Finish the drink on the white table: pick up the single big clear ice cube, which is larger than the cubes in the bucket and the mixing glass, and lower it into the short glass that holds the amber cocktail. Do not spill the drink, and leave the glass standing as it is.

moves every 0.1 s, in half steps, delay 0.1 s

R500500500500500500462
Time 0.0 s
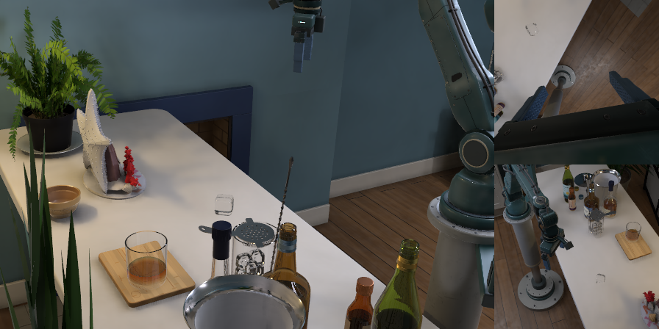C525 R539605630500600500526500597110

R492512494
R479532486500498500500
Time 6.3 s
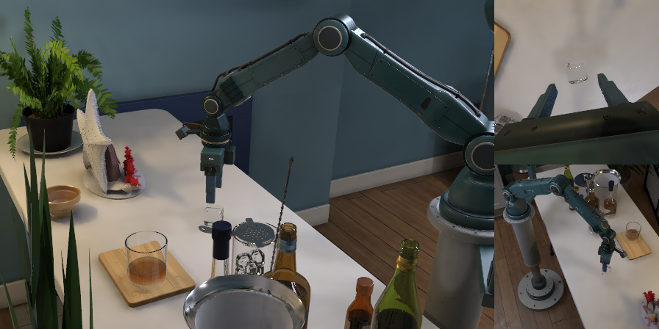C525 R488674583500600500514500599072

R500542500
R500548500
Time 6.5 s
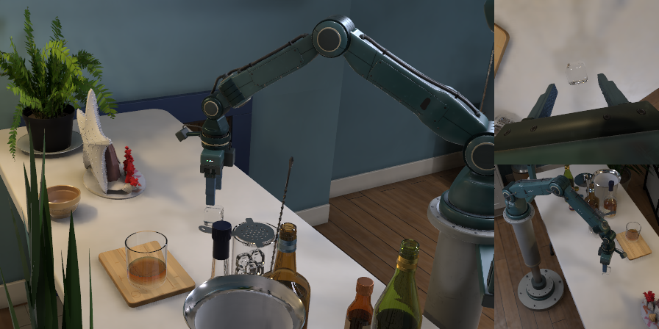C525 R489678583500600500514500599072

R500538500
R500530500
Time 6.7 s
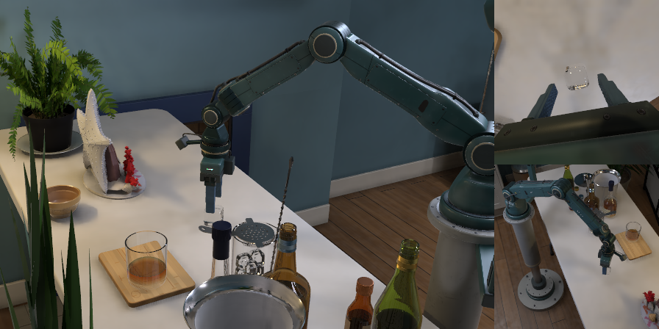C525 R488682583500600500514500599072

R500522500
R500510500
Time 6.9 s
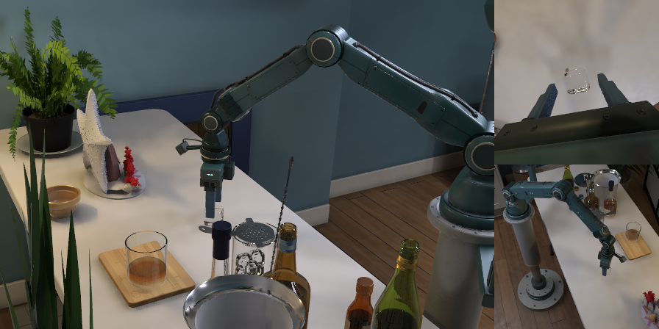C525 R488684583500600500514500599072

hold
hold
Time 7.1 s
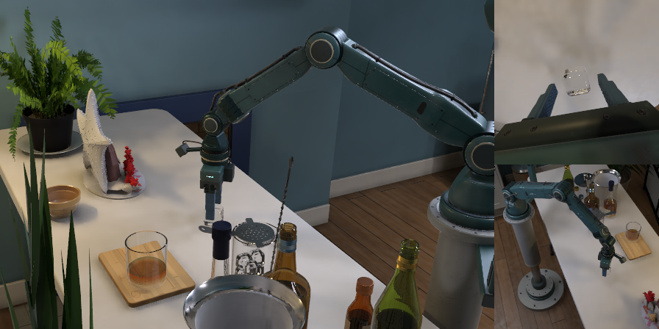C525 R489685583500600500514500599072

R500500500500500500467
hold
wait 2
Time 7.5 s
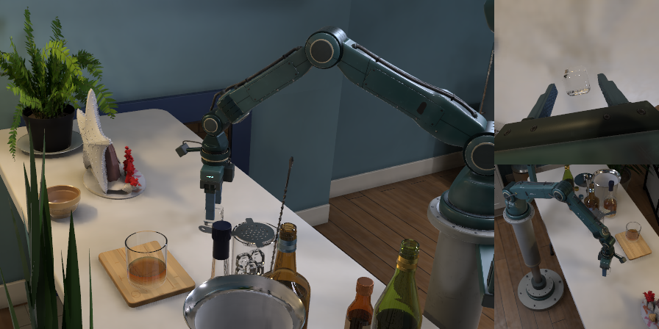C525 R489685583500600500514500599058

hold
hold
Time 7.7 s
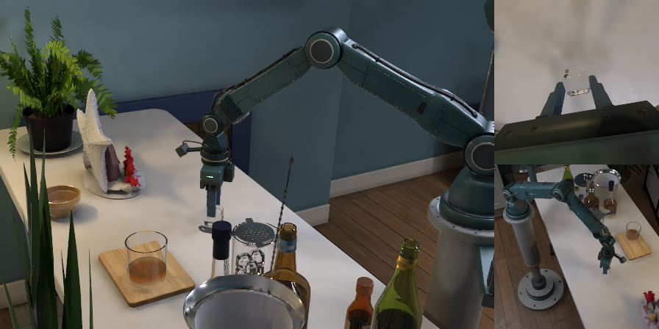C525 R489685583500600500514500599043

R500496500
R499474499500500500495
R497448494
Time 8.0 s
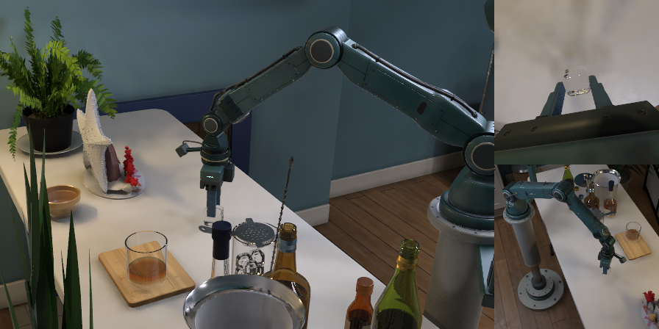C525 R489684583500600500514500599043

R490422480
R483412461
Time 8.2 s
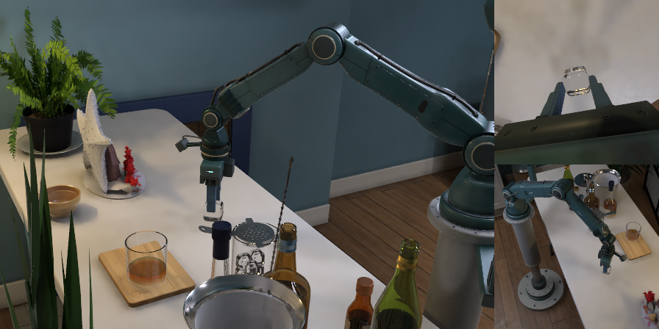C525 R488678583500600500514500599043

R472414439
R464428425
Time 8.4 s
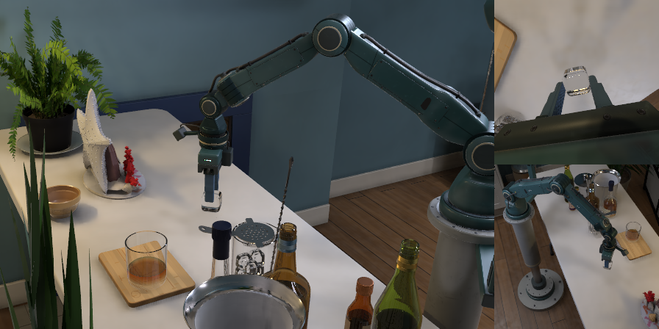C525 R486669578500600500514500599043

R459444413
R457452409
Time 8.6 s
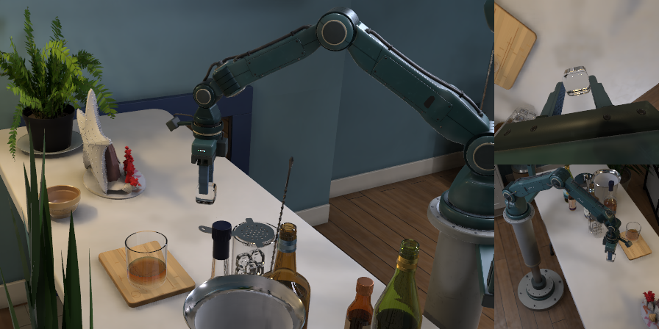C525 R482662570500600500514500599043

R458460406
R453464402
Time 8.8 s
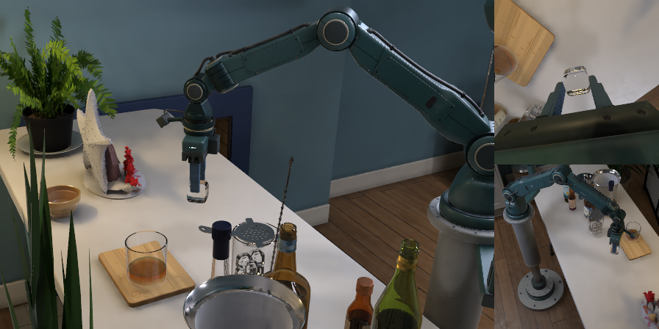C525 R478657560500600500514500599043

R453474402
R452482400
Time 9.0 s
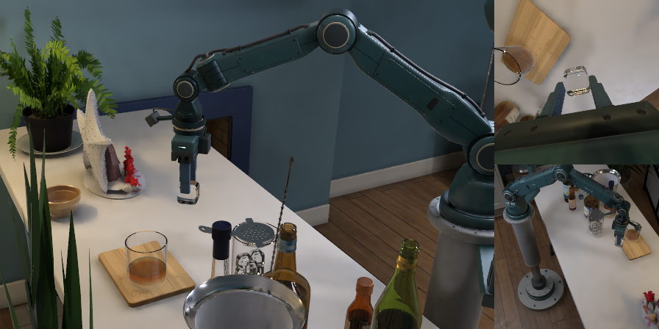C525 R473654550500600500514500599043

R454490399
R454498399
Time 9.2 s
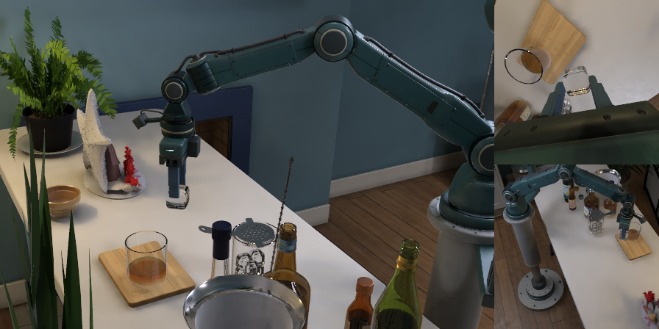C525 R468652540500600500514500599043

R459504410
R464508425
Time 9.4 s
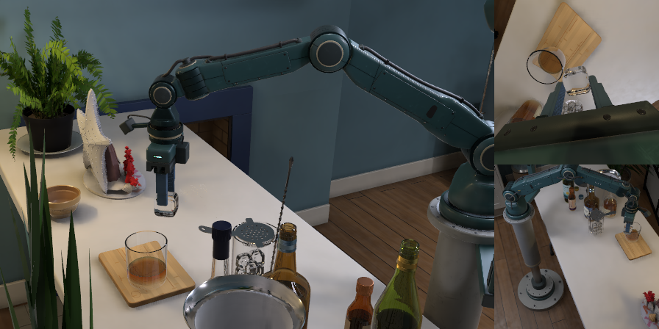C525 R464652530500600500514500599043

R471508442
R479506457
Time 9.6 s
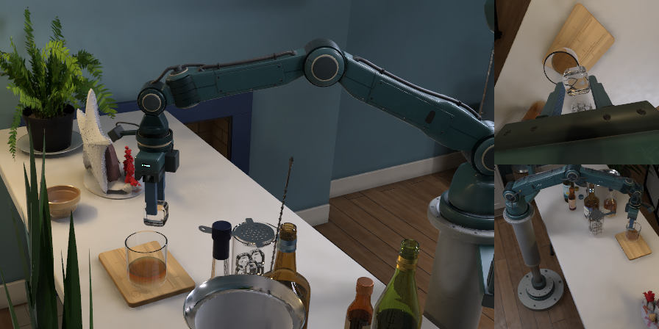C525 R460653523500600500514500599043

R490504477
hold
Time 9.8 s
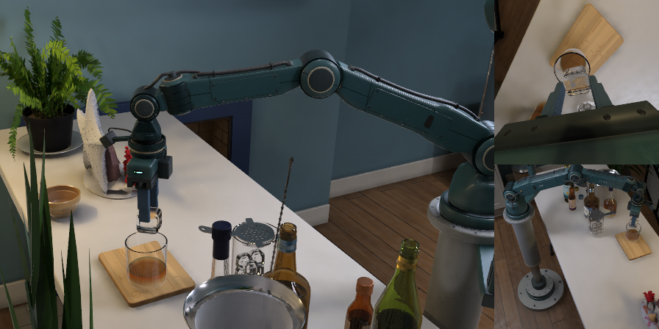C525 R459653519500600500514500599043

hold
R500498503
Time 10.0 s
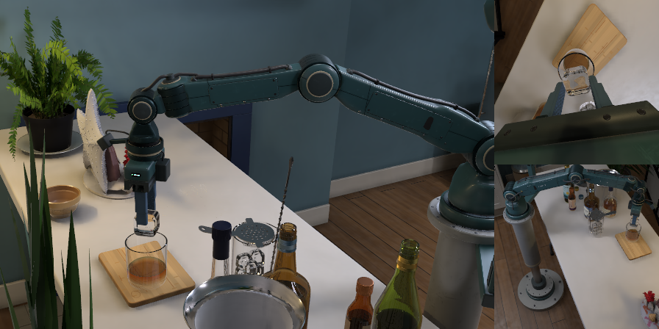C525 R458654518500600500514500599043

hold
R499508501
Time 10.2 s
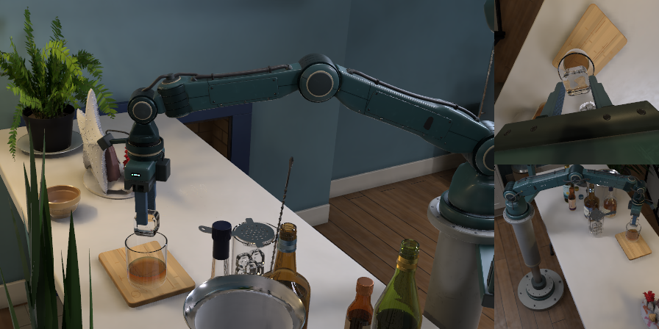C525 R458654519500600500514500599043

R500524500
R500540500
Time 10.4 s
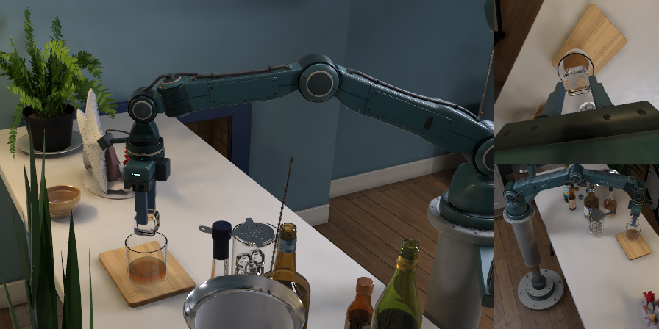C525 R458655519500600500514500599043

R500550500
R499556499
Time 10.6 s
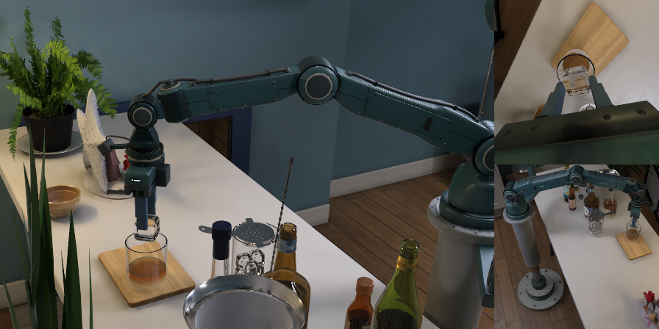C525 R458659519500600500514500599043

R499556499
R499550499
